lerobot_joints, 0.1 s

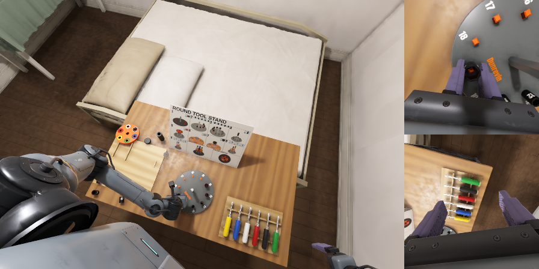R joints 78 82 -108 123 -66 -17 -8, 300 -400 319, 0 0 -100, -71 -71 0, 94. L joints 6 33 -91 91 19 -67 -68, 152 150 34, 21 16 -96, 61 -79 0, 27. Torso joints 744. Base. Camera 204 34 1011, 29 22 -93, 61 -79 0
{"right_j1.pos": 78.5, "right_j2.pos": 82.5, "right_j3.pos": -107.9, "right_j4.pos": 123.3, "right_j5.pos": -65.5, "right_j6.pos": -16.8, "right_j7.pos": -7.6, "right_grip.pos": 100, "left_j1.pos": 5.7, "left_j2.pos": 32.8, "left_j3.pos": -91.4, "left_j4.pos": 91.0, "left_j5.pos": 18.9, "left_j6.pos": -66.8, "left_j7.pos": -68.2, "left_grip.pos": 29, "t1.pos": 744.2, "forward.pos": 0.0, "left.pos": 0.0, "turn_left.pos": 0.0}

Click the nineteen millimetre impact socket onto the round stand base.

{"right_j1.pos": 78.5, "right_j2.pos": 82.4, "right_j3.pos": -107.9, "right_j4.pos": 123.2, "right_j5.pos": -65.5, "right_j6.pos": -16.8, "right_j7.pos": -7.6, "right_grip.pos": 100, "left_j1.pos": 5.7, "left_j2.pos": 32.8, "left_j3.pos": -91.4, "left_j4.pos": 90.8, "left_j5.pos": 18.8, "left_j6.pos": -66.7, "left_j7.pos": -68.2, "left_grip.pos": 40, "t1.pos": 744.3, "forward.pos": 0.0, "left.pos": 0.0, "turn_left.pos": 0.0}
